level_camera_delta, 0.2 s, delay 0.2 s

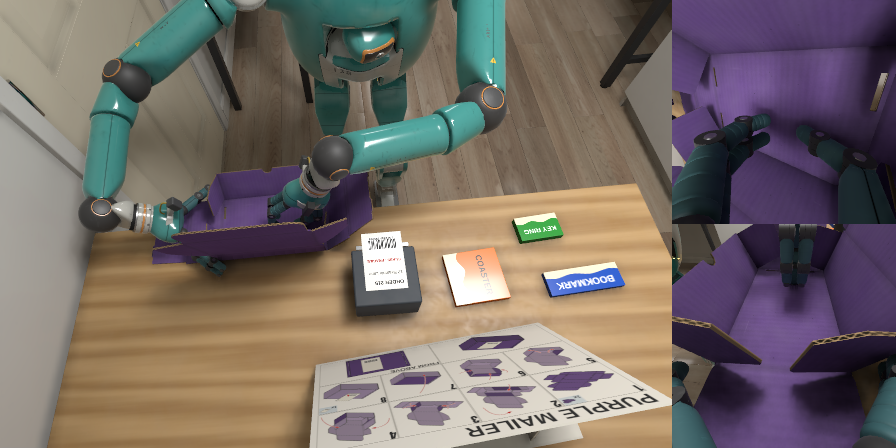R -304 776 389, 82 57 12, 17 -4 -98, 126, tips 0 -102 126, 12 102 129, -12 102 129. L -159 761 392, -48 88 -4, 88 48 5, 28, tips 0 22 144, 12 -23 147, -12 -23 147. Base. Camera 789, -7 89 45, 100 8 0

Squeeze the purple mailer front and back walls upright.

R516495500502510494500t500503503i500497502m500498502 L501512500501500500519t500518504i500500500m500500500 B500500500
